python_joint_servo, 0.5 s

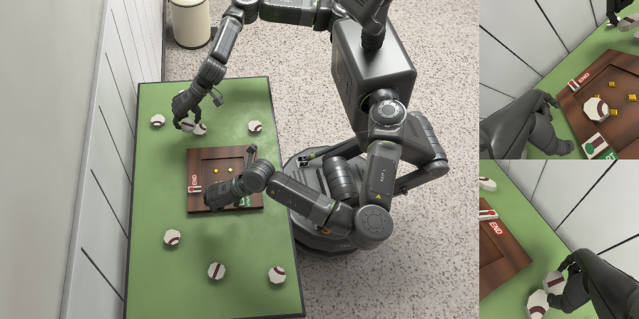R joints 102 19 -95 84 62 -64 59, 616 -7 865, 1 0 -100, 97 24 0, 30, tips 15 15 124, 15 74 125, 7 45 63, -10 42 56, -22 42 51. L joints 86 67 -76 108 67 -62 33, 542 307 861, 0 0 -100, -98 19 0, 48, tips 15 -4 125, 15 -89 125, 6 -44 73, -10 -41 65, -22 -40 57. Torso joints 191. Camera 589 907 2027, -9 -54 -84, -99 16 1
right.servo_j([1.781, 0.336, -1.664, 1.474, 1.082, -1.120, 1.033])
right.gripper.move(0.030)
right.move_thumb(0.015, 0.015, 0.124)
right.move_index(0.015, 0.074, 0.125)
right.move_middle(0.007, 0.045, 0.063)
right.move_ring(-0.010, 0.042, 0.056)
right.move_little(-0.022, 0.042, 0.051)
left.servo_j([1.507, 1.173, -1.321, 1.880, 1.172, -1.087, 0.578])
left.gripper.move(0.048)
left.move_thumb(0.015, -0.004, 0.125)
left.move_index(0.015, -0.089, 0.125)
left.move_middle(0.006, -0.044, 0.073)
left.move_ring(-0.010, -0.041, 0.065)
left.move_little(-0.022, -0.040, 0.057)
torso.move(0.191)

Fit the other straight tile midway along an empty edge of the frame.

right.servo_j([1.772, 0.162, -1.644, 1.535, 1.121, -1.066, 0.918])
right.gripper.move(0.014)
right.move_thumb(0.015, 0.028, 0.123)
right.move_index(0.016, 0.062, 0.123)
right.move_ring(-0.011, 0.042, 0.056)
right.move_little(-0.021, 0.041, 0.052)
left.servo_j([1.480, 1.218, -1.262, 1.350, 1.702, -1.017, -0.389])
left.gripper.move(0.047)
left.move_thumb(0.015, -0.005, 0.125)
left.move_little(-0.022, -0.040, 0.059)
